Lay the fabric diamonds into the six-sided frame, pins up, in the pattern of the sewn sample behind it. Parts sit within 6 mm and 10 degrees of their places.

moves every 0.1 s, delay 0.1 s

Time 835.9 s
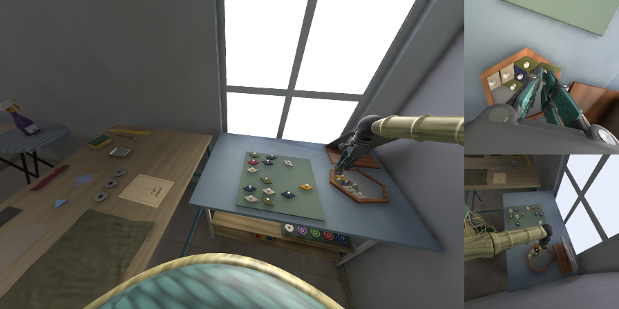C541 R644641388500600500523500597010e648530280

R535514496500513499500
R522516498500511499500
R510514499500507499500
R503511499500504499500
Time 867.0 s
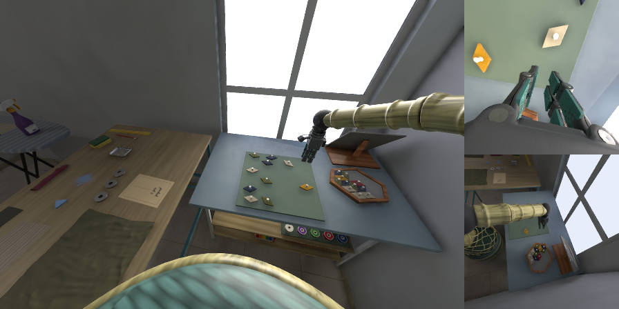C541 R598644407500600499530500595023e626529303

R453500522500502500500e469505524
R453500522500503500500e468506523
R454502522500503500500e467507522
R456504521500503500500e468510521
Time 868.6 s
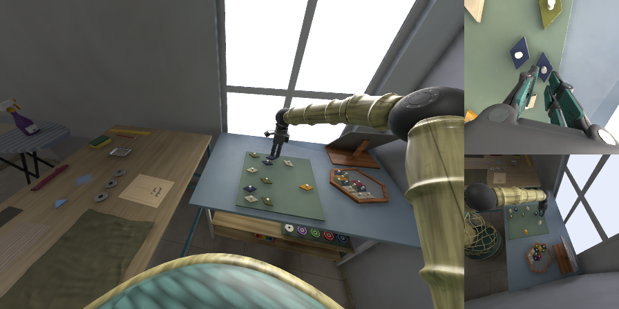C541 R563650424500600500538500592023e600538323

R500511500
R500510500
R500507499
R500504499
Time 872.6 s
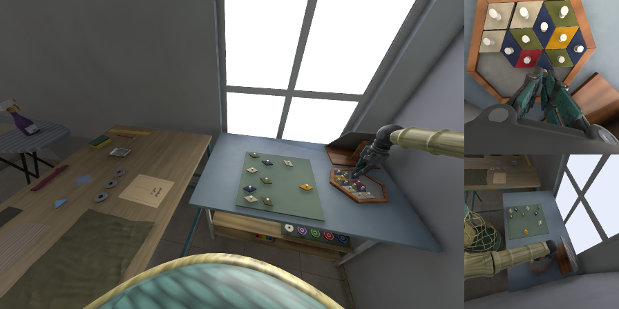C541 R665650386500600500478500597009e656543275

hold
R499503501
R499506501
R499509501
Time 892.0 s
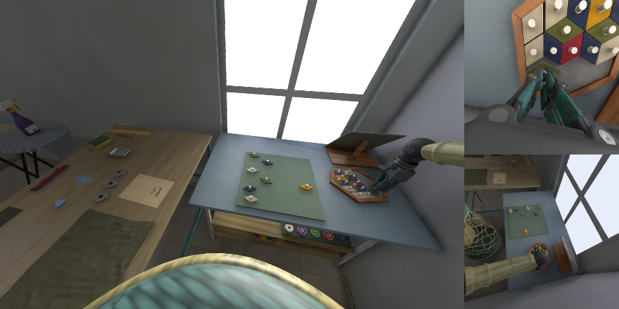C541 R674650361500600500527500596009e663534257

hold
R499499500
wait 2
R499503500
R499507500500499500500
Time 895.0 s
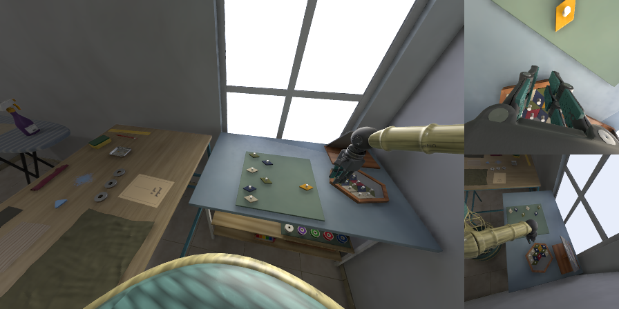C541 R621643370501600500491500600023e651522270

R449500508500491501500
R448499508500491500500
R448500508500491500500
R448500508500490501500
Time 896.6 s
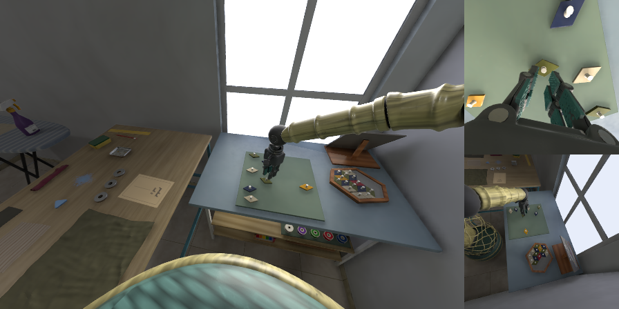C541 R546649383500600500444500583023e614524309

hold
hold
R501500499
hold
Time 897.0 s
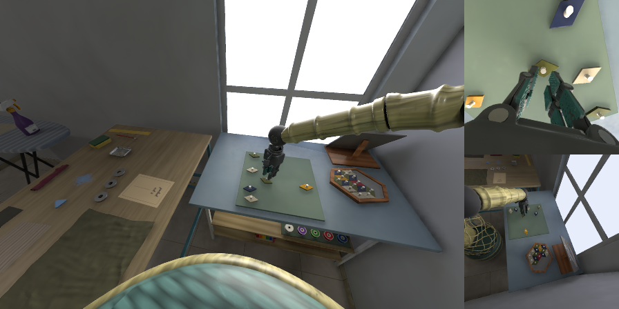C541 R547650383500600500444500583023e614524309

R501500499
R501500499
hold
hold
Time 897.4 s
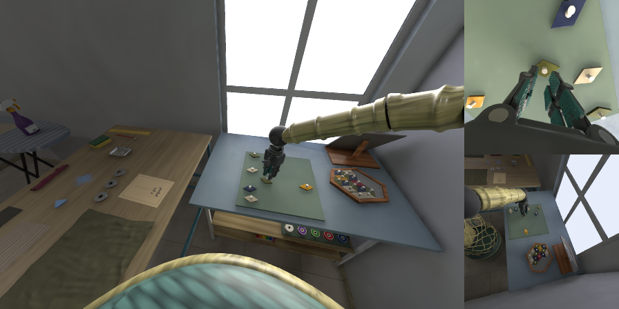C541 R547650382500600500444500583023e615524309

R499505500
R499510501
R499512501
R500511500
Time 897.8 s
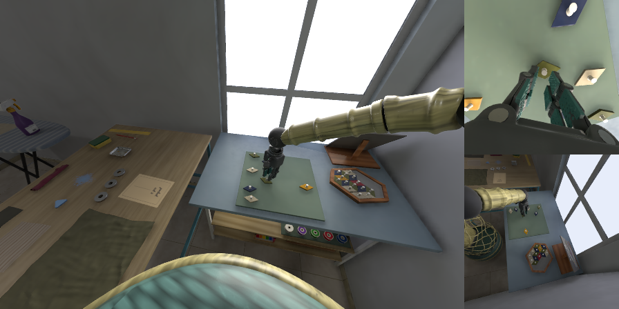C541 R547653383500600500444500583023e614526310

R500507499
R500503500
hold
hold
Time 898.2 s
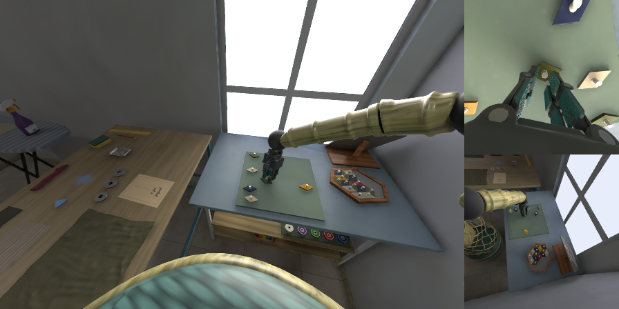C541 R547655383500600500444500583023e614528311

R500500500500500500477
hold
hold
hold
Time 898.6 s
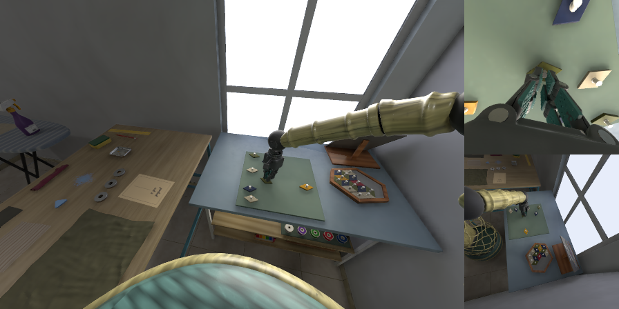C541 R547655383500600500444500583009e614528311

R499499500
R499493500
R501486500
R507477499500503500500
R515472499500507500500
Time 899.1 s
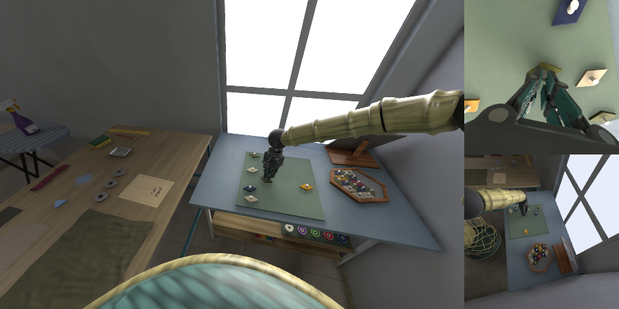C541 R547652383500600500444500583009e615526310

R530475499500509500500e516483480
R544481499500510500500e522487477
R551490499500510500500e526495477
R553497499500511500500e526500478
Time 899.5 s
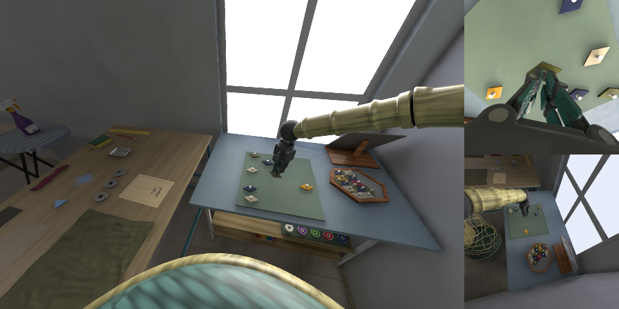C541 R560642382500600500455500589009e622520301

R553500499499511500500e524502480
R554500499499511499500
R554500498500511499500
R554500498500510499500
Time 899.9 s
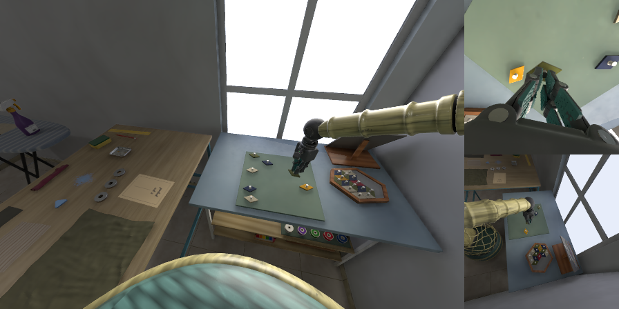C541 R584641382500600500470500596009e633520292

R554500499500510500500
R553500499500511500500e518504482
R552500499500511499500e515503484
R552499499500511499500e514505485
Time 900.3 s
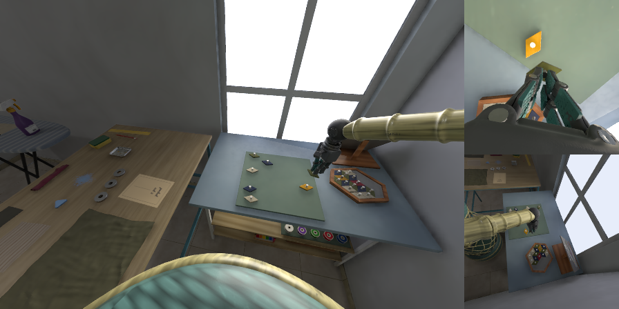C541 R608641381499600500486500599009e643523282

R553500498500511499500e514507485
R553500499500510500500e514508486
R553500499500510500500e513508488
R552500499500511499500
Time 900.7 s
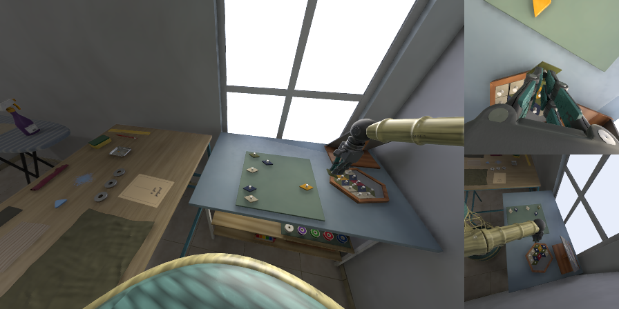C541 R631641380499600500503500600009e649526276

R552500499500511499500
R552500499500511499500
R553504498500511499500
R549508498500510499500
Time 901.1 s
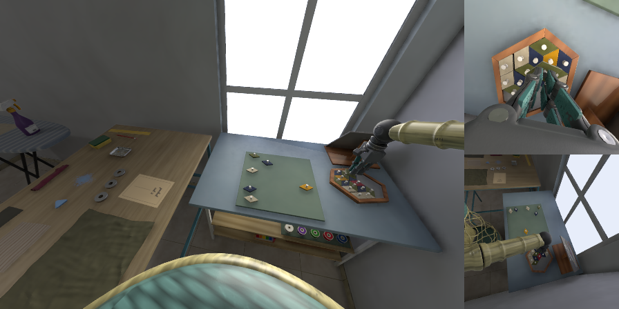C541 R655641380499600499520501598009e654531271

R538513499501510499500
R525517499501509499500e502511503
R512515500500506499500
R503510500500503500500
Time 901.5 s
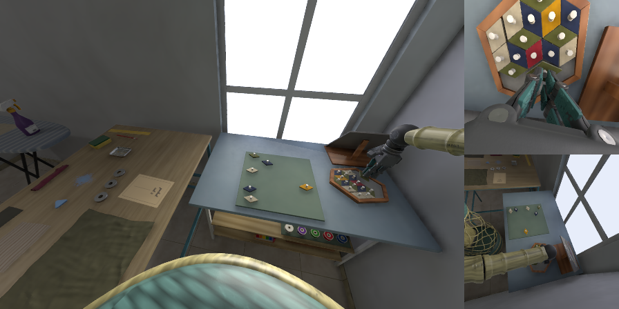C541 R672647379500600500534500594009e657537271

R500505500
hold
hold
R499500500
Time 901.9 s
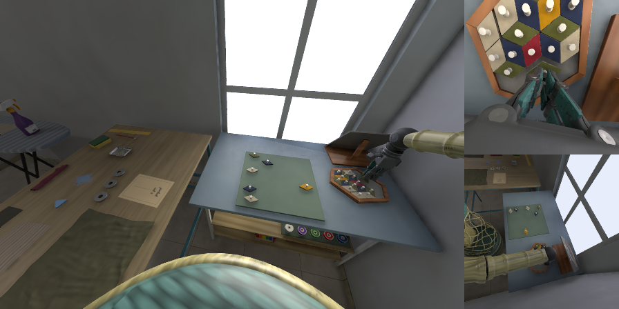C541 R673650379500600500537500593009e657539272

hold
R499499500
R498498501
hold
R499499500
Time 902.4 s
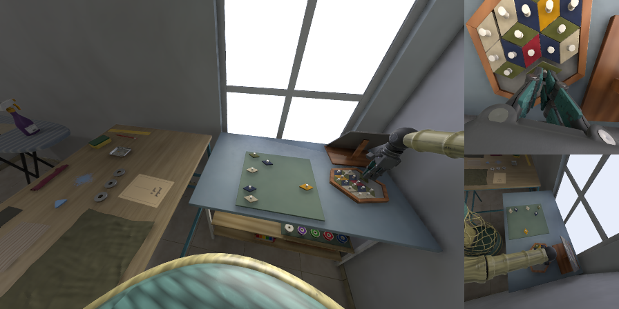C541 R673650379500600500537500593009e657539272

hold
hold
R500503500
R501507501500501500500
R501509501
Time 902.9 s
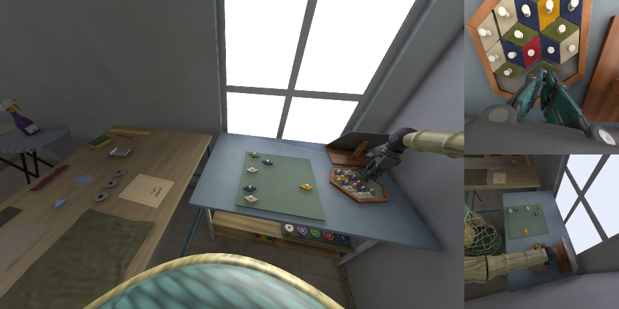C541 R673650379500600500537500593009e657539272

R499509500
R496507498
R494504498
R495501499
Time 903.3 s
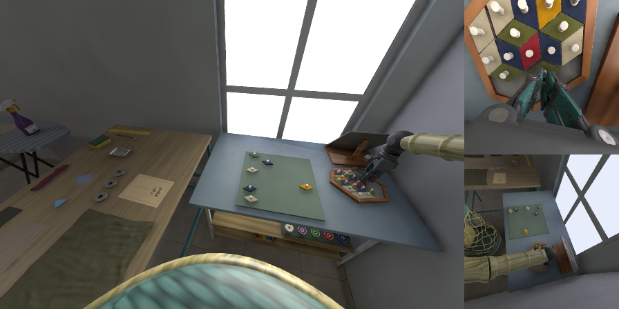C541 R673654379500600500538500593009e657541273

R498500500500500500514
hold
hold
hold
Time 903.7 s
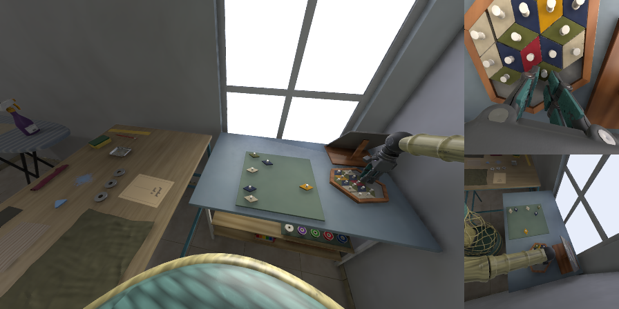C541 R672655379500600500538500593023e657541273

R499498500
R499493500
R498486500
R491479501
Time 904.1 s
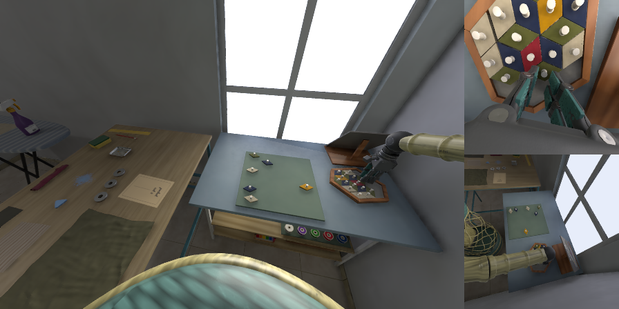C541 R672653379500600500538500593023e657540272

R481476502
R466481505e490479504
R453488506
R447494507
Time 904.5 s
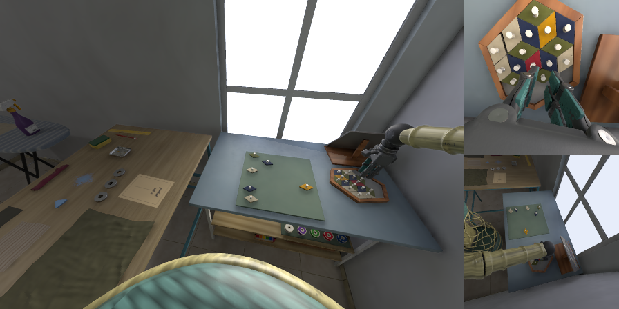C541 R663645380500600500538500593023e655533272

R446498507
R446500507500501500500
R446500507e481488518
R446499507e479488519
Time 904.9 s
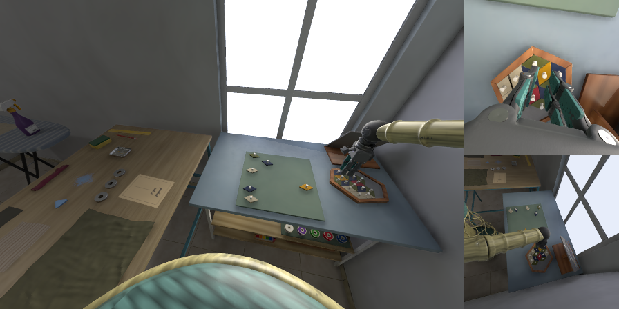C541 R640644383500600500538500592023e648527278

R446499507e480490518
R447499507e479492520
R447500506e478492520
R446500507e477493520
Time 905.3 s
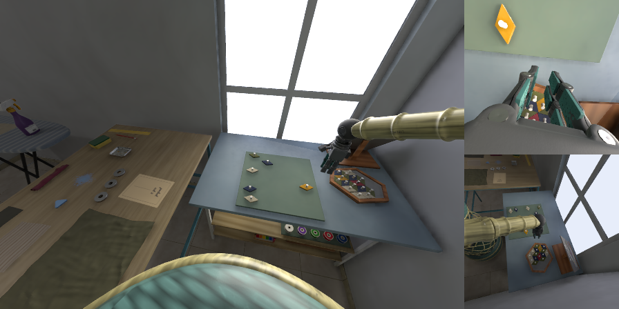C541 R616644386501600500538500592023e639522286

R445499507e475494521
R447499507e474494520
R447499506500501501500e473495520
R446499507
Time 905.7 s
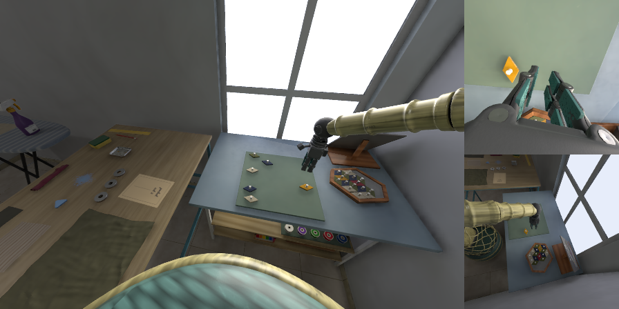C541 R593644389501600500538500592023e628518295

R447499507
R447500507500500500500
R447500507e467497520
R447500506e466497520
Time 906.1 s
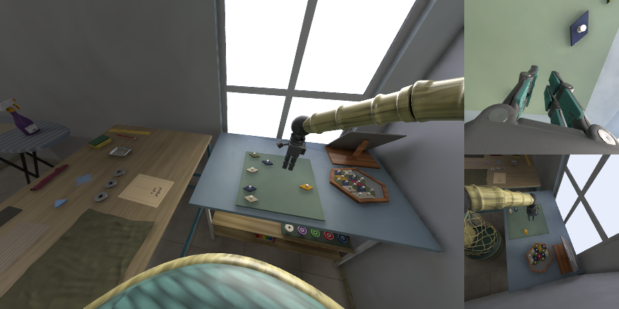C541 R569643392500600500539500592023e615517304

R446499506e467499519
R447501507e466502518
R449504506500501500500e466504518
R458508505e472506515
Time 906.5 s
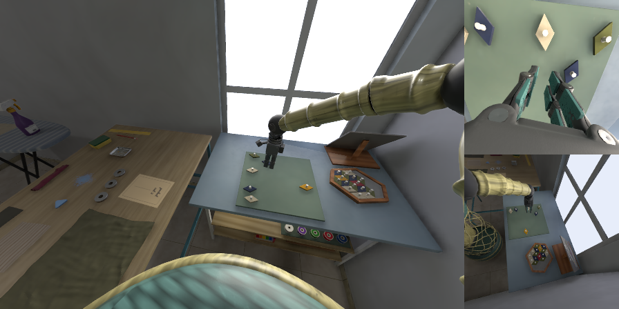C541 R545644395500600500539500592023e600517313

R471510504e480508512
R485512501e489508508
R494510501e495506505
R497505500e499503502
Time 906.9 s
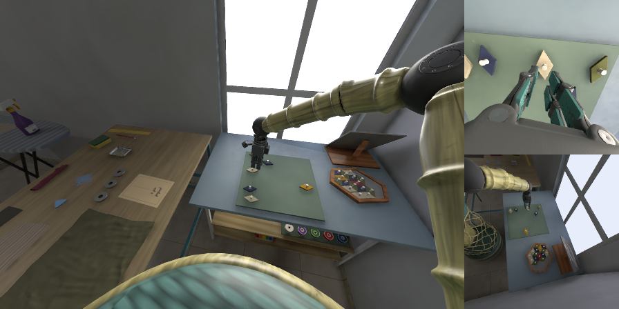C541 R531648397501600500540500592023e590519319

R499501500e501501500
hold
hold
hold
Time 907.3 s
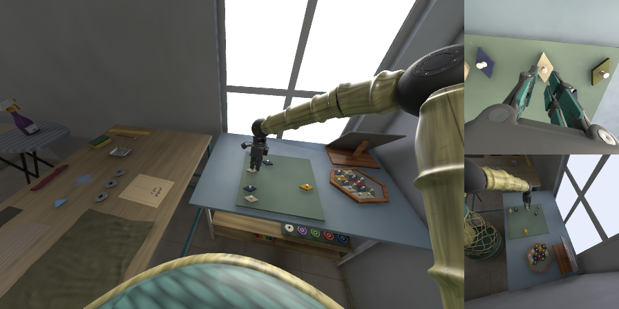C541 R531649397500600500540500592023e590520320

hold
R500500500
R501501500
hold
hold
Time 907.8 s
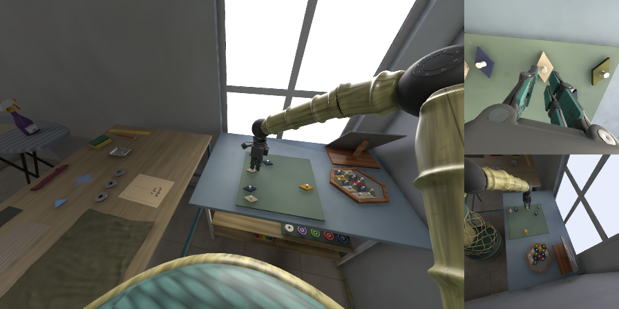C541 R531650397500600500540500592023e590521320

hold
R499505500
R498510501
R498512501
R499511500
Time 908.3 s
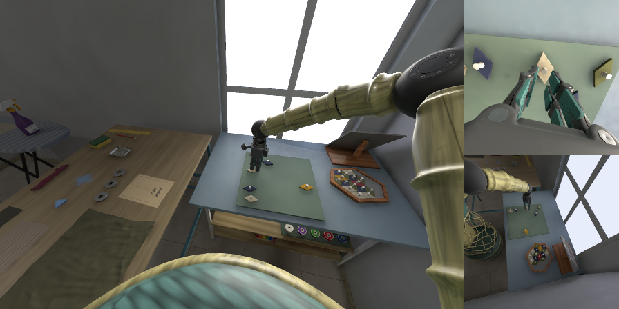C541 R531652398500600500540500592023e589522320

R500507499
R500503500
R500501500
hold
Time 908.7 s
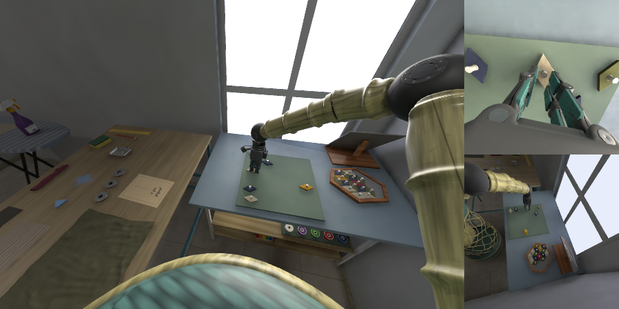C541 R531655398500600500540500592023e589524322

R500500500500500500477
hold
hold
hold
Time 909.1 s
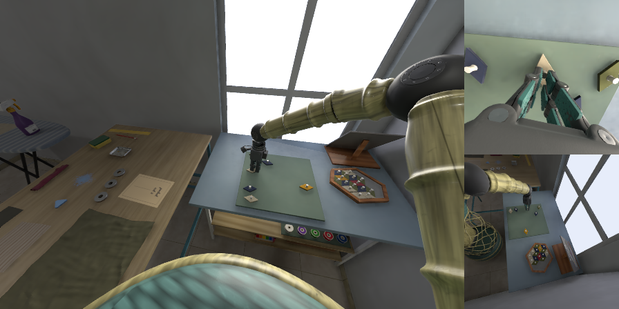C541 R531656398500600500540500592009e589524322

R500498499
R500493499
R501486500e500491496
R505478500500501500500e504486492
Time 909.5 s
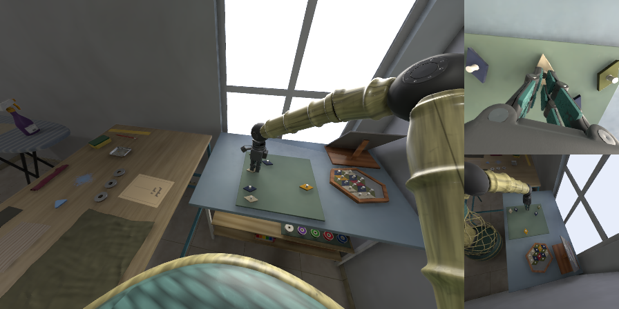C541 R531654397500600500540500592009e589524321

R512473499500503500500e510483488
R528475499500504500500e519485485
R542481498499504500500e528490483
R549490497499504501500e531495483
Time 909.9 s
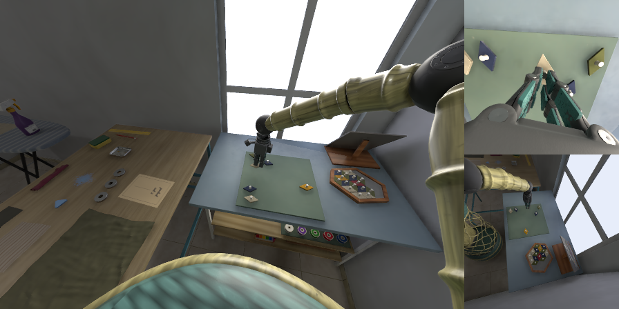C541 R537644397501600501544499590009e594517316

R550496498500504500500
R550499499500504500500
R551500498500504500500
R552500498500504499500e526501485
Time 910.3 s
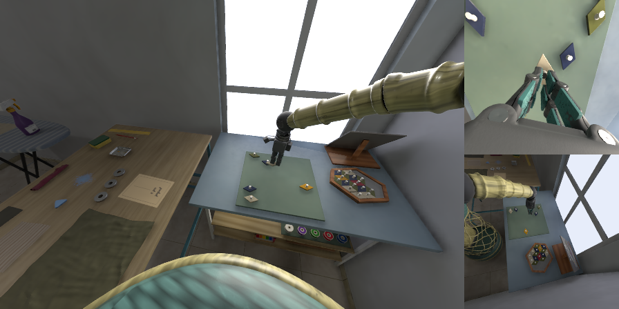C541 R559641396500600500549500587009e608516308

R552500498500504499500e523500485
R550500498500504500500e524503485
R549500497500504500500
R551500497500504499500
